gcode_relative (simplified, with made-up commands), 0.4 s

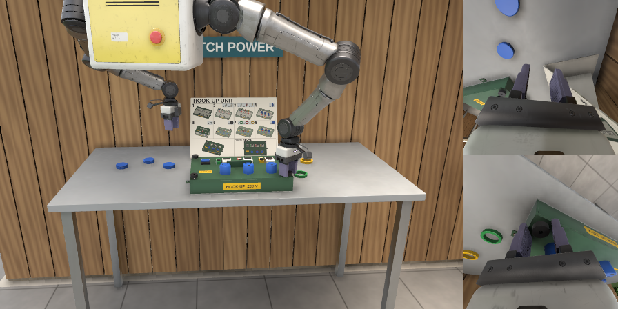R 234 -430 80, 0 1 -100, -80 59 0, 38. L 498 118 158, 0 0 -100, 98 -21 0, 38. Base. Camera -1127 -470 614, 93 17 -33, 19 -98 0

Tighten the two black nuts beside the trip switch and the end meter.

T1 G91 G1 X15.2 Y4.1 Z40.5 A0.0 B0.0 C8.9 S38.3
T2 G91 G1 X-32.9 Y-33.3 Z-7.4 A0.1 B-0.1 C32.6 S38.3
